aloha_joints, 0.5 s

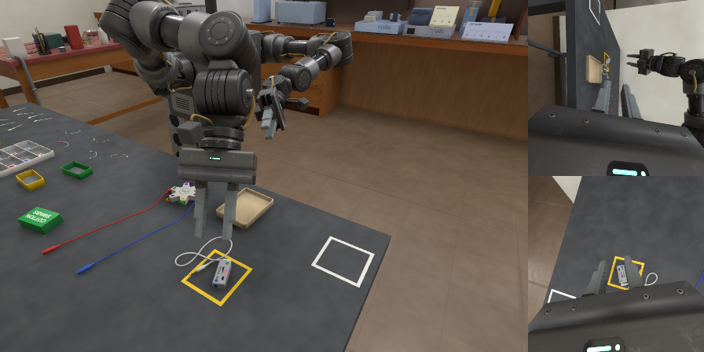R joints -49 143 30 66 -68 7 -9, 636 -623 124, 28 -50 -82, -87 -49 0, 30. L joints 98 -5 -102 102 -5 -43 1, 488 -277 122, 46 -87 -18, -16 -29 94, 20. Torso joints 558. Camera 900 -854 440, -50 68 -54, 81 59 0
[1.708, -0.080, -1.778, 1.789, -0.095, -0.743, 0.013, 0.18, -0.855, 2.492, 0.523, 1.148, -1.180, 0.120, -0.158, 0.27, 0.558]

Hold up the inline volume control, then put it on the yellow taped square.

[1.708, -0.081, -1.778, 1.789, -0.096, -0.742, 0.013, 0.18, -0.853, 2.497, 0.520, 1.139, -1.184, 0.127, -0.164, 0.27, 0.558]
